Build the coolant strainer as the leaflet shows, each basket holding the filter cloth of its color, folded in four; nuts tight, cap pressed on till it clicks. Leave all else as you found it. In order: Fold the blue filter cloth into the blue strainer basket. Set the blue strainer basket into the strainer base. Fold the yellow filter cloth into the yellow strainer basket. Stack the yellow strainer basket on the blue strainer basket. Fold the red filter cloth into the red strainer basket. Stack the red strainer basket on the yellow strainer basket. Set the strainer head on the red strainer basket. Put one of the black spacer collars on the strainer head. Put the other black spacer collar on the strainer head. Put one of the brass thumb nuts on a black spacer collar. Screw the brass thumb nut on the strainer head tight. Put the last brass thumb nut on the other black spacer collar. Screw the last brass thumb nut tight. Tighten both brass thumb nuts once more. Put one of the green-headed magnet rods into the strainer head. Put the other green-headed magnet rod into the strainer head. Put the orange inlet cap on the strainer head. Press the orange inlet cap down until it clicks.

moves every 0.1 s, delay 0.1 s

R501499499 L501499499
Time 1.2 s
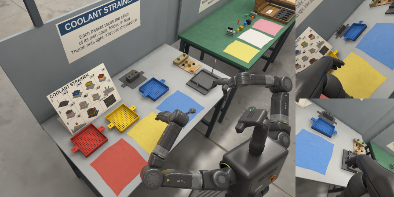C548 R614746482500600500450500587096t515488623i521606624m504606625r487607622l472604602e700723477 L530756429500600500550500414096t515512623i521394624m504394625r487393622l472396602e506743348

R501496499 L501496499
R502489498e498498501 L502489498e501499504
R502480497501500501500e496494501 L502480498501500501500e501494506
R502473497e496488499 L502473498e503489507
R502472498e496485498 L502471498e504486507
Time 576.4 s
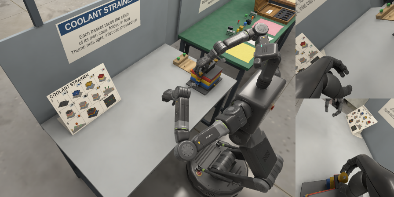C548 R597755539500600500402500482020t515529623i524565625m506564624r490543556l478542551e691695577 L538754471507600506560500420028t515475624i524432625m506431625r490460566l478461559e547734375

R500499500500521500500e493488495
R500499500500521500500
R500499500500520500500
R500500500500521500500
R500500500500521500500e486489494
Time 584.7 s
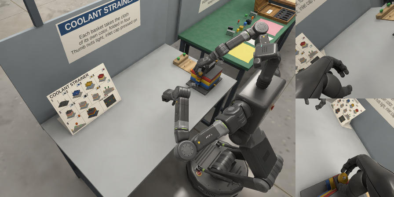C548 R597755539500600500400500506024t515528624i524568625m506566625r490540566l479539559e689692576 L538754471507600506560500420028t515475624i524432625m506431625r490460566l478461559e547734375

Rt501512497i499495499m500495498r500500497l500501498
Rt502519495i499492498m500491497l501500497
Rt503528489i498487496m499487494r500500497
Rt505540480i498481493m499481491r500500497l501500498
R500500500t506542478i498479492m499480490l500500498
Rt507542477i497478492m499478490r500500497l500500498
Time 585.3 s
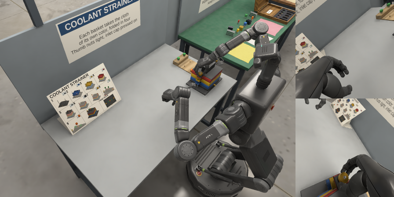C548 R597756539500600500400500506020t515530623i523566625m506565624r490540562l479539556e689693576 L538754471507600506560500420028t515475624i524432625m506431625r490460566l478461559e547734375

Ri497478492r500500497l500500498
Rl500501498
Rt507542477i497477491m504482491r500501498l500501498
hold
hold
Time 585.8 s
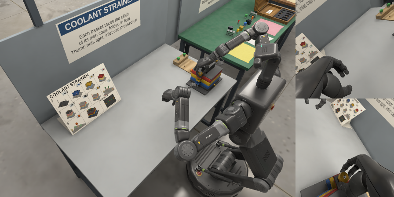C548 R597756539500600500400500506017t515531623i524566625m501561623r490540558l479540553e689693576 L538754471507600506560500420028t515475624i524432625m506431625r490460566l478461559e547734375

R500500499500507500500t505542477m502482491r500501498l500501499
R500500499500515500500e492491496
R499500498500520500500
R499500498500520500500r499501499l500501499
R500500498500513501500
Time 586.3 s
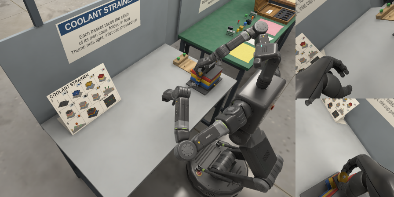C548 R597755540500600500402500522019t513531623i522566625m507563624r490542556l478541552e687690575 L538754471507600506560500420028t515475624i524432625m506431625r490460566l478461559e547734375

hold
hold
Rt512542477m498479490r500501500
hold
R500499499500505500500
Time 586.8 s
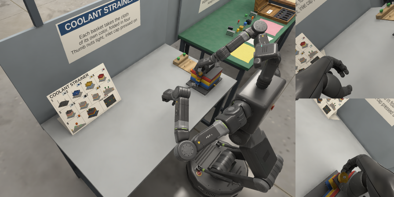C548 R597756539499600500405499533018t510531623i522565624m507564624r490543556l478542551e685689574 L538754471507600506560500420028t515475624i524432625m506431625r490460566l478461559e547734375

R500500499499512500500
R500500499499518500500e484491493
R500500500500521500500t514542477i498479492
R500499500500517500500
R500499500500510500500t518542477m498477489
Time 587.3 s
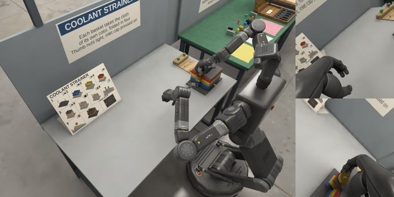C548 R597756539499600500415499553017t506532622i524564624m507565625r490543556l478542551e680686572 L538754471507600506560500420028t515475624i524432625m506431625r490460566l478461559e547734375

hold
Rt521542476
R501499500
R501499500500501499500t522543475m495476488
R501499500500507499500
R500500499500514500500
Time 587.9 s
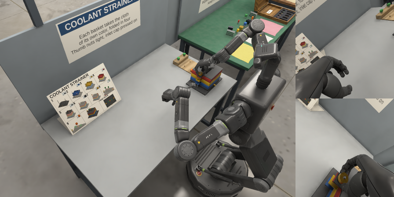C548 R597756539499600500418499558017t507532623i525563624m510565624r490543556l478542551e678685571 L538754471507600506560500420028t515475624i524432625m506431625r490460566l478461559e547734375

R500500499500518500500t523543475i496480492
R501499499499518500500e483491490
R501499499499513500500t524543475m494475487
hold
hold
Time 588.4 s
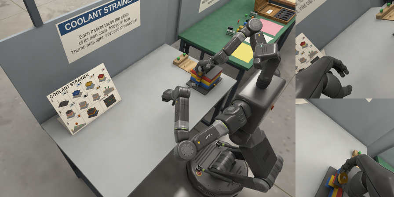C548 R597756539499600500433499574016t504532622i527562624m510565624r490543556l478542551e672682568 L538754471507600506560500420028t515475624i524432625m506431625r490460566l478461559e547734375

Ri493480491
R500499499
R500499499500505499500
R499499496500510500500i498478491m496480490
R497498495500516500500
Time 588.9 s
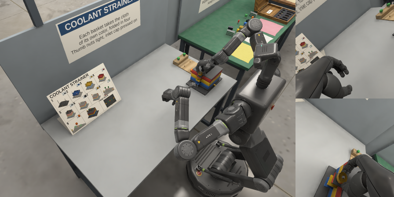C548 R598756540500600500436500577012t507534622i521564624m508559622r490543556l478542551e672682568 L538754472507600505560500420028t515475624i524432625m506431625r490460566l478461559e547734375

R497498495500518500500
R497498494499515500500t513538479i498481492m495485492
hold
hold
Rt518532482i496478491m497480491
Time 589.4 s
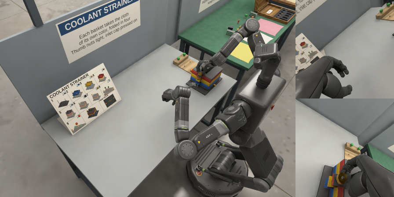C548 R597756540500600500455500589003t501543618i524562624m508559623r490543556l478542551e666681565 L538754472507600505560500420028t515475624i524432625m506431625r490460566l478461559e547734375

hold
Rt518530485i497477492m499484493
Rt517520493i499483495m501492496r500499502l500499501
Rt513499502i501496499m501505501r500499504l501499503
Rt510483505i498505500m501514503r500497507l501497506
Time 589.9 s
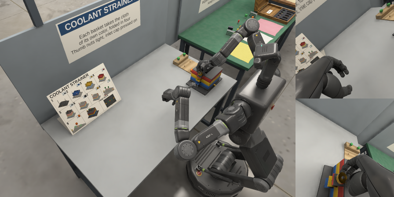C548 R598756540500600500456499590000t502544619i526563625m505554622r490543556l478542551e666681565 L538754472507600506560500420028t515475624i524432625m506431625r490460566l478461559e547734375

R496499495t511480505i499506500m501515503r500498508l501498507
Rt514479505i499505500m501515503
Rt517485502m501506500
R501500500500500500500t507495501i500501500m500501500l500500501
Rt500502500i500499500m500498500r500500501
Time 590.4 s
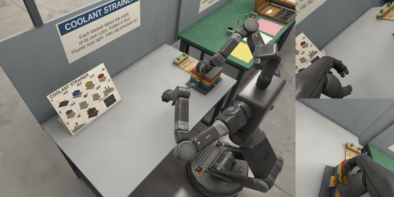C548 R596755539500600500455500589032t514523624i523570625m506571626r490540565l479539559e665681565 L538754471507600506561500420028t515475624i524432625m506431625r490460566l478461559e547734375

Rt496505500m500498500
R501499501
R500496500
R500492500
R501487500
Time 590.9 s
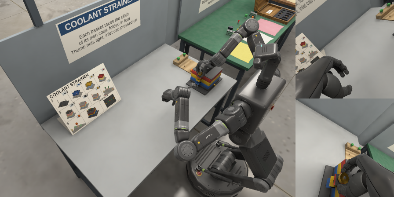C548 R597755539500600500455500589030t515524625i523569625m506570625r490540566l478539559e665681565 L538754471507600506560500420028t515475624i524432625m506431625r490460566l478461559e547734375

R502484501
R502487501
hold
hold
hold
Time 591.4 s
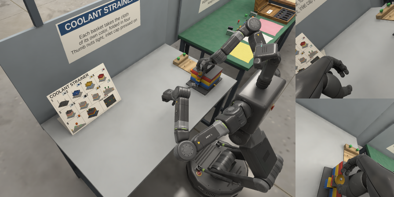C548 R597750539500600500455500589030t515524625i523569625m506570625r490540566l478539559e667679564 L538754471507600506560500420028t515475624i524432625m506431625r490460566l478461559e547734375

R503490503500497500500e509494499
R506481506500495500500
R508476508500493500500
R509480508500492500500
R509485509500491500500
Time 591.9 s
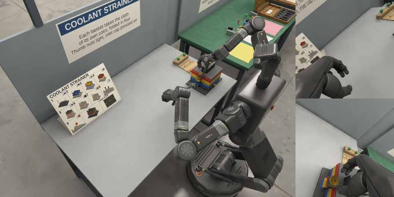C548 R599744541500600500449500586030t515524625i523569625m506570625r490540566l478539559e673677565 L538754471507600506560500420028t515475624i524432625m506431625r490460566l478461559e547734375

R509490510500489500500
R511493511500488500500
R512493513500487500500
R515493515500486500500
R515494516500485501500
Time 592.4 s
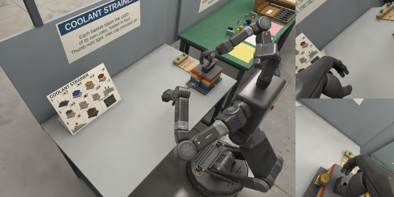C548 R603739546500600500433500574030t515524625i523569625m506570625r490540566l478539559e686680569 L538754471507600506560500420028t515475624i524432625m506431625r490460566l478461559e547734375

R517495517500484501500
R518495518500484500500e538517506
R518496519500483500500
R518496519500483500500
R518498519500483500500
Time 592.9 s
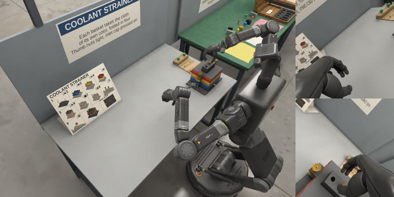C548 R611737555499600500415499553030t515524625i523569625m506570625r490540566l478539559e704688573 L538754471507600506560500420028t515475624i524432625m506431625r490460566l478461559e547734375

R518498519500482500500
R518500519500482500500
R519502520500483500500
R519503521500483500500
R519504520500483500500
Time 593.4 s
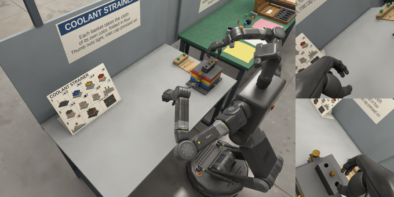C548 R620737564499600500403499526030t515524625i523569625m506570625r490540566l478539559e719700574 L538754471507600506560500420028t515475624i524432625m506431625r490460566l478461559e547734375

R517504519500484500500
R516505517501484500500
R514506515501485499500
R512506513500486499500
R510506511500487500500
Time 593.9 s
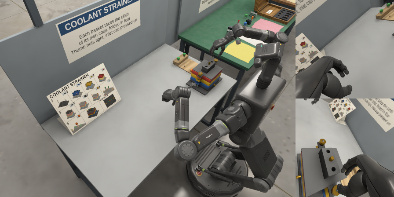C548 R628740572499600500400499501030t515524625i523569625m506570625r490540566l478539559e728709572 L538754471507600506560500420028t515475624i524432625m506431625r490460566l478461559e547734375

R508507509500488500500
R507511507500488500500
R505515505500489500500
R504520504500489500500e503503499
R503522503500490500500
